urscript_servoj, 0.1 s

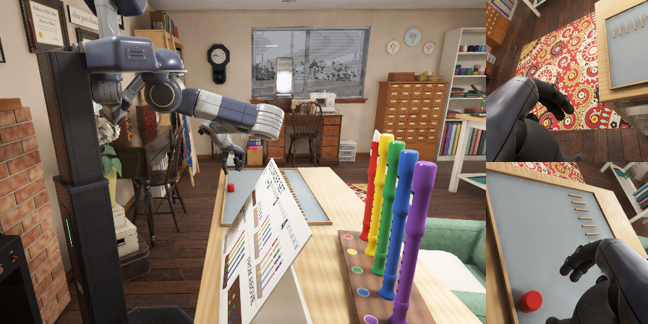R joints 43 72 -111 116 27 -75 87, 435 -111 108, 0 0 -100, 100 0 0, 52, tips 15 13 124, 24 80 125, 6 81 125, -10 40 66, -22 39 59. L joints 61 68 -48 115 70 -101 16, 445 248 329, -1 0 -100, -94 34 1, 50, tips 15 -15 124, 23 -79 126, 7 -79 125, -10 -41 66, -21 -39 59. Torso joints 674. Base. Camera -386 -968 496, 69 67 -29, 69 -72 -1
servoj([0.7510, 1.2603, -1.9390, 2.0241, 0.4702, -1.3161, 1.5199]) # right
rq_move(116) # right
set_thumb([0.015, 0.013, 0.124]) # right
set_index([0.024, 0.080, 0.125]) # right
set_middle([0.006, 0.081, 0.125]) # right
set_ring([-0.010, 0.040, 0.066]) # right
set_little([-0.022, 0.039, 0.059]) # right
servoj([1.0588, 1.1913, -0.8455, 2.0008, 1.2140, -1.7579, 0.2837]) # left
rq_move(123) # left
set_thumb([0.015, -0.015, 0.124]) # left
set_index([0.023, -0.079, 0.126]) # left
set_middle([0.007, -0.079, 0.125]) # left
set_ring([-0.010, -0.041, 0.066]) # left
set_little([-0.021, -0.039, 0.059]) # left
set_torso([0.674])
set_base([0.000, 0.000, 0.0000])

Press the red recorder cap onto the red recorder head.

servoj([0.7119, 1.1913, -2.0059, 1.9481, 0.3779, -1.2785, 1.5646]) # right
rq_move(115) # right
set_index([0.024, 0.081, 0.125]) # right
set_middle([0.006, 0.081, 0.126]) # right
servoj([1.0597, 1.1897, -0.8460, 2.0020, 1.2136, -1.7574, 0.2835]) # left
rq_move(124) # left
set_index([0.023, -0.080, 0.126]) # left
set_ring([-0.010, -0.040, 0.065]) # left
